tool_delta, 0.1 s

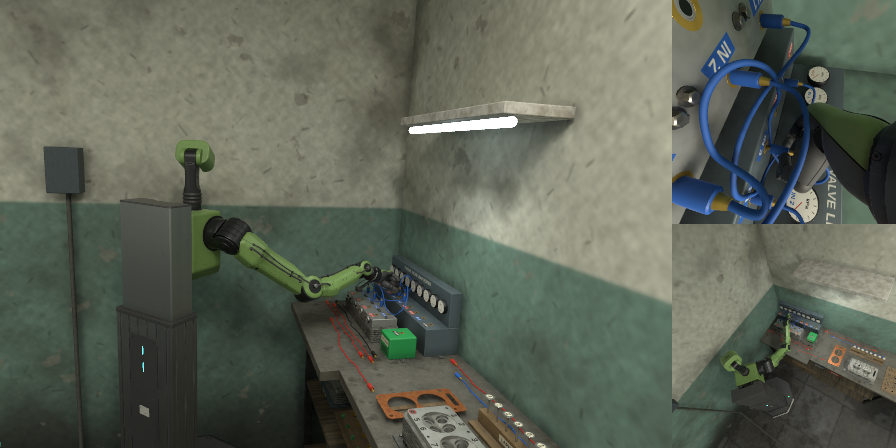R 313 581 1819, 85 50 -19, 24 -5 97, 1, tips 15 35 106, 18 57 109, 7 45 63, -10 43 56. Base. Camera 1513, 1 16 99, 100 -5 0

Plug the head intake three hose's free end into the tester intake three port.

R510499505499502504499t506527479i507472477m500500500r500500500 B500500500
